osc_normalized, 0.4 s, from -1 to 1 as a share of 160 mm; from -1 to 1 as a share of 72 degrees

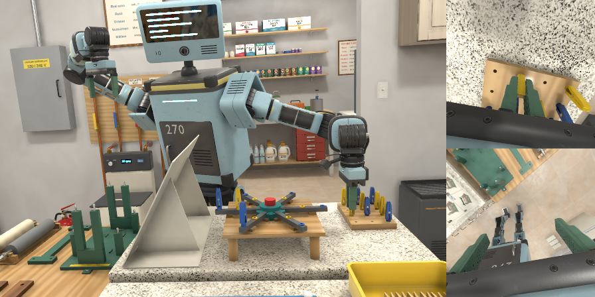R 326 -191 1317, 0 0 -100, 0 -100 0, 110. L 216 681 949, 0 0 -100, -90 -45 0, 11. Base. Camera 1293 885 1336, -85 -50 -18, -50 86 -6

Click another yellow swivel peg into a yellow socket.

[0.000, 0.000, 0.000, 0.000, 0.000, 0.000, -1.00, 0.149, -0.088, 0.325, 0.000, -0.001, 0.083, 0.99, 0.000, 0.000, 0.000]
